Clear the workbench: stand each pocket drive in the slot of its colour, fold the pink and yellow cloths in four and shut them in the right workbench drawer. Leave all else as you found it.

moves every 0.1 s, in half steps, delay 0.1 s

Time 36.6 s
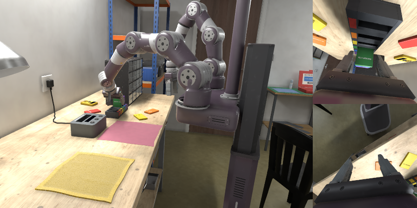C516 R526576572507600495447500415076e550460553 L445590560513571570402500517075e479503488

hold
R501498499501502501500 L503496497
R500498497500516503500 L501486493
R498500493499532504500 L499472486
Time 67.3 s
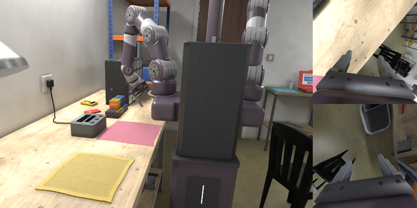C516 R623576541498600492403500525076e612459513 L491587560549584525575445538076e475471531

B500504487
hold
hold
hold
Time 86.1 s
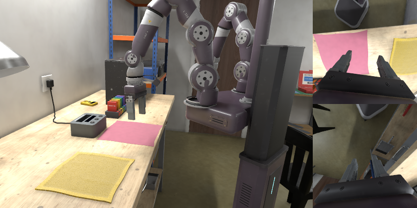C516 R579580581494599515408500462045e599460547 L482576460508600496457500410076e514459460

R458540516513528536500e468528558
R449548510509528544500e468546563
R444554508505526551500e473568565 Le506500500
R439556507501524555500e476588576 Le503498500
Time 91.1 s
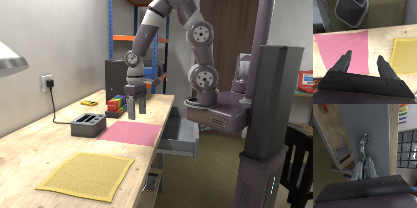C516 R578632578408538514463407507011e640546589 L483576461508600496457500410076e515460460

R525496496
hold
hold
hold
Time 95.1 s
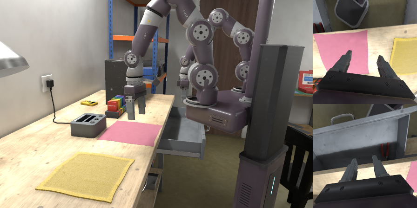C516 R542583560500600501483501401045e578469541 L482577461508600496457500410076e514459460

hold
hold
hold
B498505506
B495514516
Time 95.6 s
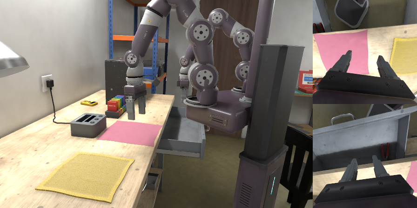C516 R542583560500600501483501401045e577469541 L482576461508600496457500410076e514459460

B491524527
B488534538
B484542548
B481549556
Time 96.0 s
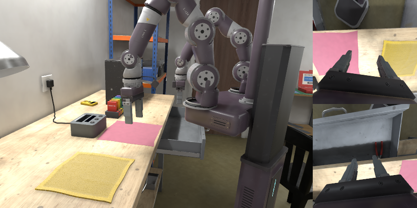C516 R532583549500600501490501400045e568469531 L480576445508600497464500407076e511459446

B478554563
B476559568
B474562571
B474563573
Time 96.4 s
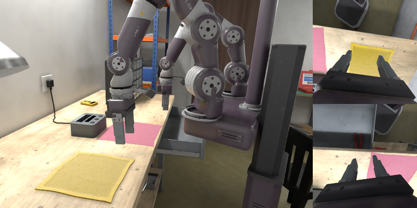C516 R510583514500600501509501400045e549469504 L477576402509600498482500402076e508459409

B474562572
B475560570
B477557566
B479552560
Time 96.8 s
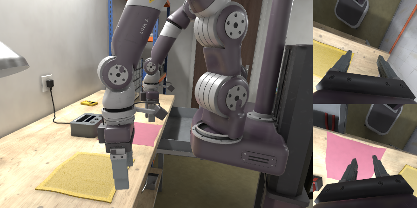C516 R493583469500600501530501405045e533469468 L485577352509600501503500400076e513459367

B482545552
B485537543
B489529534
B493520523
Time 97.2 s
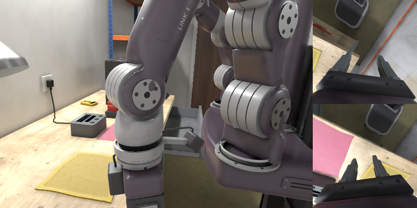C516 R487583434499600501545501411045e526469440 L498577318509600502519501402076e523459337

B497509511
hold
hold
hold
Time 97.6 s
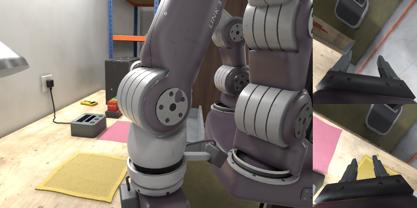C516 R486583425499600501549501413045e525469432 L502577309508600503524500403076e527459329

hold
hold
hold
hold
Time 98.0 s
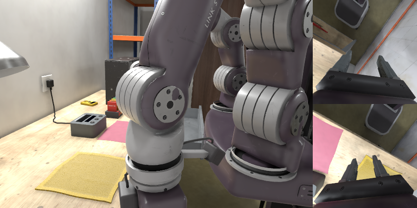C516 R486583425499600501549501413045e525469432 L502577310509600502523500403076e526459329

hold
R492500503500488500495 L498494511501516499464
R479500502500474500500 L492490520504532498500
R462500503499464499500 L479488535504548501500
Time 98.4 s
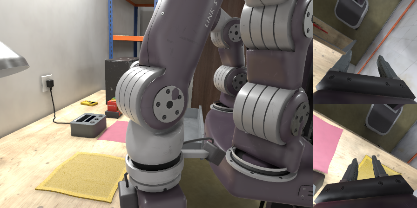C516 R485583425499600501552501414040e525469432 L502576310509600502519501402067e526459329

R446502502499456499500 L468488549506558503500
R435504502500452500500 L460490561504564504500
R431502501499452501500 L454492567503564506500
R429500500499452501500 L452496570503564506500
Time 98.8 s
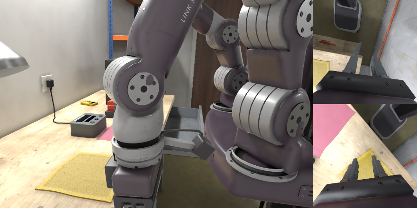C516 R474584425500600501575500434040e518474432 L495574320509600502479504402040e525458335

R431498501500452500500 L449498573505564507500
R435498500500454500500 L443500576503564508500
R443496499499456501500 L441504581502564507500
R460498499499466501500 L435508587502564507500
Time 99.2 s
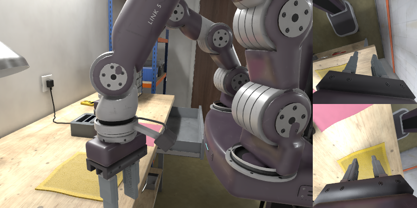C516 R459584425501600500594499465040e509481432 L484574335505600500436503423040e521459342

R479498499499476501500 L431510592503562508500
R493498499500486503500 L431512592503560506500
L431512592503556506500
R503498500500500500500 L428514592503552506500
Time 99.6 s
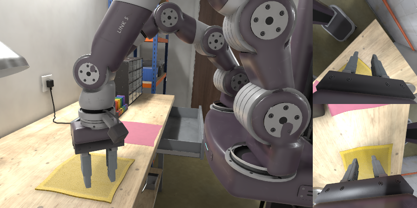C516 R453584424500600500599500484040e506484432 L469576353501600499408501460040e512464350

L428518592502550504500
R501498501 L432520587501548501500
L439520580501542501500
L451516564501534501500
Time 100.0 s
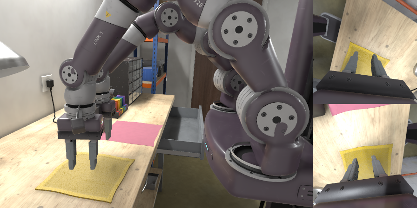C516 R453583424500600500599500484040e506484432 L454580372500600499400500496040e501472360

L466512545500526500500
L482506522501514501500
hold
L501498499501500501500
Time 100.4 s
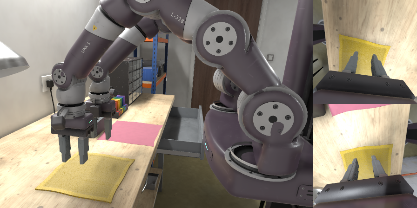C516 R453583425500600500599500484040e507483432 L446583382500600499401500516040e495479366

hold
R501500499 L500508500
R503512494500502500500 L500554500
R502530489 L501600499
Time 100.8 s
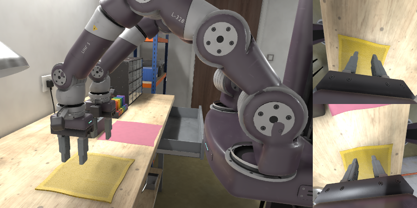C516 R453583424500600500599500484040e506484432 L446584382500600500401500516040e495479366

R501560487500504500500 L501600499
R501584487 L503574500
R504580490 L503544500
R504564496500500503500 L503526500
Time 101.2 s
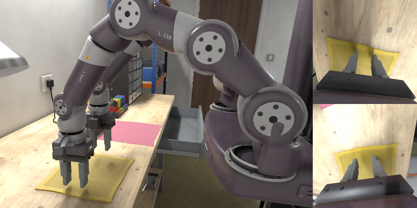C516 R452596422501600500598499482040e502491430 L446603382500600500401500516040e488491368

R504542498 L503512500
R503528500
R503524500
hold
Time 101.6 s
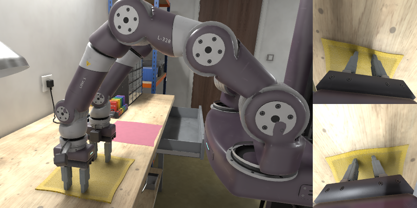C516 R452604421499600500598501482040e499496429 L446605382499600500401499516040e487493369

hold
R503514500499500499490 L501506501501500499490
R503506500500500500490 L501504501501500499490
R501506501500500500490 L500504500500500500490
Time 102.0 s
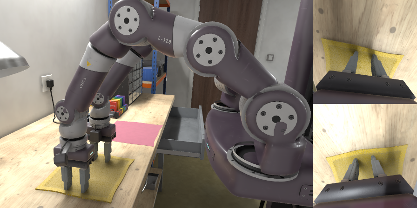C516 R453604421499600500598500482031e499497429 L446605382500600500401500516035e486493369

R504506501500500500490 L501504499500500500490
R504506501500500500490 L503504500500500500490
R504506501501500499490 L503504500500500500490
R504506501501500499494 L503504500500500500492
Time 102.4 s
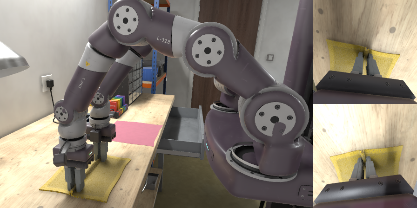C516 R452604421499600500598501482012e500496429 L446605382500600500401500516016e487493368

R503506500500500500494 L503504500500500500494
hold
hold
R501490501 L500490500
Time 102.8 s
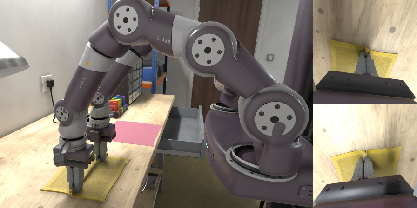C516 R452604421499600500598501482007e500496429 L446605382500600500401500516005e487493368

R497472503501500501500 L497470500500500503500
R489444503502500507500 L489442503502500510490
R482422505503500514500 L482420505503500514500
R472408510503500517500 L472408507503500517500
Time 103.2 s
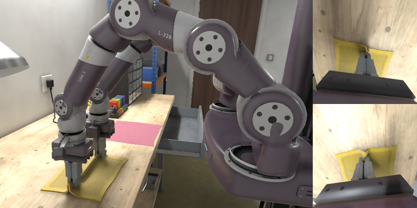C516 R451598422497600501598503482006e502492430 L444599382497600501401497516005e489488368

R462406511503500517500 L462406508503500517500
R454414512503500517500 L455414510503500517500
R454430512505500515500 L456428509502500515500
R468454508505500513500 L469450507502500513500
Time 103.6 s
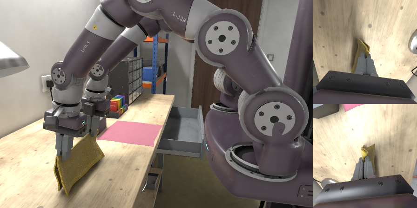C516 R443579423484599503597516482006e508482431 L436580384485599504403484516005e496478365

R486478503503500508500 L486478503503500508500
R511512497500500506500 L510514498
R534544493502500504500 L534544493502500504500
R551560490502500504500 L549560491500500506500
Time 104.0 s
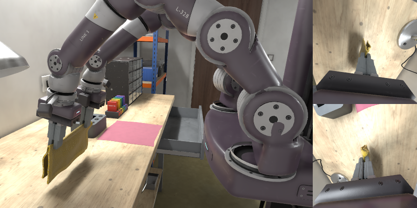C516 R439574424478597505596523482006e509480431 L433575385479598505404478516005e498476365

R558562488 L558564488
R565560486500500503500 L565562486500500503500
R569556485502500504500 L569558485502500504500
R573550483 L570552483500500506500
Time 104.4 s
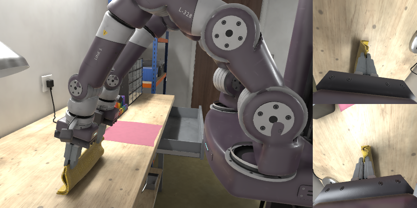C516 R451588422476597506595525482006e511481429 L444589383476597506404476516005e498477365

R574546482500500503500 L572546485
R572538485 L573536486501500501500
R567528486 L569528485
R556516487 L560522485
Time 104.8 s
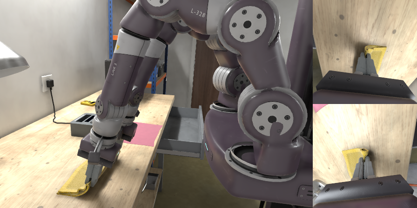C516 R466598418473596506595528482006e516484425 L459599379473596506405473516005e504481365

R544510491500500500500 L548514490
R524504495 L527506495
R508502500 L510502498
R501500501
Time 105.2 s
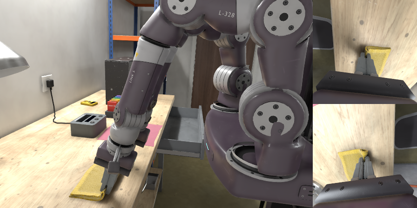C516 R475600416473596506594528482006e522485424 L468602377473596507405473515005e512484362

hold
L503498500499500501500
R503498500500500500516 L504498498499500501517
L503498500
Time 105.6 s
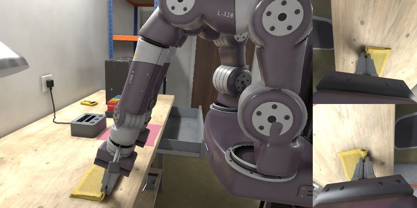C516 R475601416473596506595528482006e522485424 L468602377474596506405473515005e512484362

hold
hold
R503496500
R508480500 L503492500
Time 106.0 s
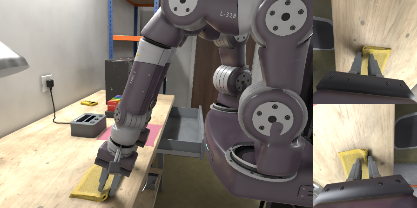C516 R475601416473596506595527482022e522485424 L468602377473596506405473516022e513484362

R514462499 L506484500
R520450505500500497500 L510470498
R532446516498500493500 L518456498
R547456535497500486500 L531444502498500493500
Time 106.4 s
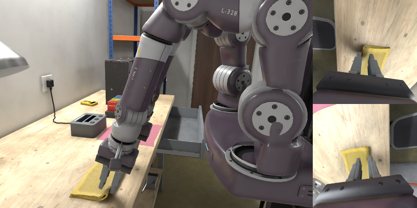C516 R477594417474596506595527482022e525479425 L469599377473596506405473516022e514481362

R561472551495500479500 L548440510497500483500
R569480555495500476500 L570452524493502475500
R568480550495502476500 L585468538492502468500
R562480536495502476500 L575478540492502471500
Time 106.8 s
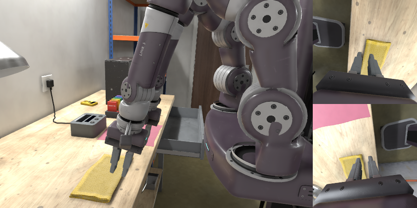C516 R489587426486599503597514482022e527468431 L479587379483598503403482516022e515467364

R552480524496500480500 L556484533495502476500
R529488510498500487500 L532492519
R509496503
hold
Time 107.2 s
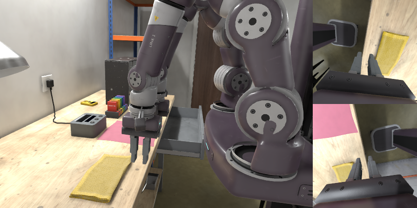C516 R499583431499600500598501481022e530464436 L490583386498600499402499518022e518464368

hold
hold
B502495500
B506485500
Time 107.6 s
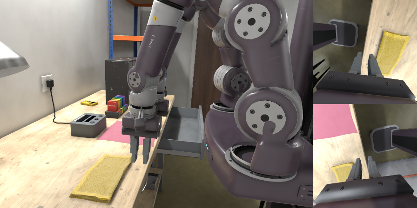C516 R499583431500600500598500481022e530464436 L490584386499600499402499518022e518464368

B511474500
L499498510499500499500 B515465500
B518457500
B521449499
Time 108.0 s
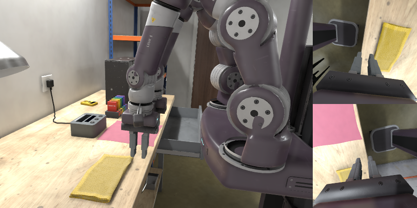C516 R496583441500600500598500481022e527464446 L488583395499600500402499518022e516464379

B523444499
B524440500
B525438500
B526438499
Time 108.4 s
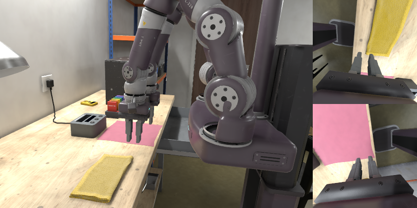C516 R490583466500600500598500481022e522464471 L482583421500600499402500518022e510464404

B525441499
B523445500
B520450500
B517457499
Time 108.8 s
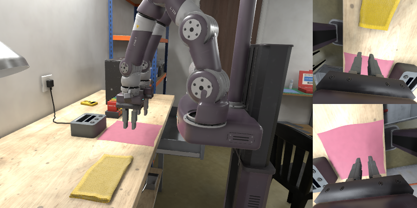C516 R484583495500600500598500481022e515464498 L475584449500600499402500518022e504464431

B514466499
B510476500
B506486500
hold
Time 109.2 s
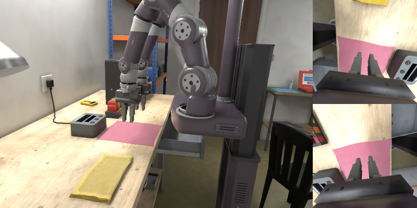C516 R481583511500600500598500481022e512464514 L472583465500600499402500518022e500464447

hold
hold
R503498500
hold
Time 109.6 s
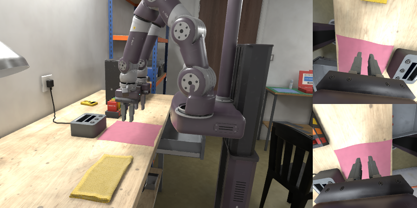C516 R480583511500600500598500481022e512464515 L472583465500600499402500518022e500464448

hold
hold
hold
R499548499500498500518 L501554499500496500518
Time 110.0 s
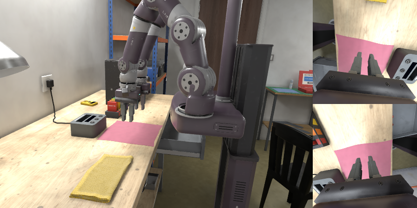C516 R480583512500600500598500481022e512464515 L472584466500600499402500518022e500464448

R493596502 L499604499503494500500
R492596503500498500500 L497602500
R497570500 L497572500
R506544500 L503544500
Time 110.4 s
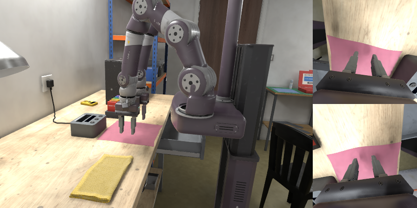C516 R479598512501600500598499482040e499475514 L471599466500600500401500516040e489475455

R507526498 L507526498
R504512498 L504512498
hold
hold
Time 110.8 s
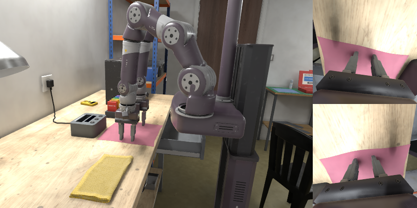C516 R479605512500600500598500482040e495480514 L471606466500600500401500516039e485480457

R501504499500500500490 L501506499500500500490
R501504499500500500490 L501504499500500500490
R501504501499500499490 L500504500501500501490
R500504500499500499490 L500504500501500501490
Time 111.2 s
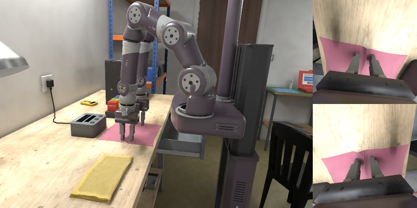C516 R479605512499600500598501482030e495480514 L471606466501600500401501516030e485480457

R503504500501500499490 L500504500499500501490
R503504500501500499490 L500504500499500501490
R503504500500500500494 L501504499501500501490
R503504500500500500495 L501504499501500501495
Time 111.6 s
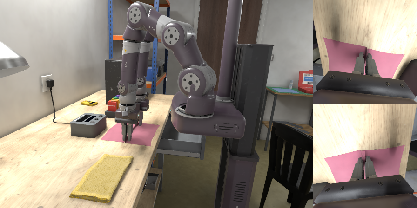C516 R479605512500600500598500482011e495480514 L471606466500600499401500516011e485480457

R503504500500500500495 L501504499500500500495
hold
hold
hold
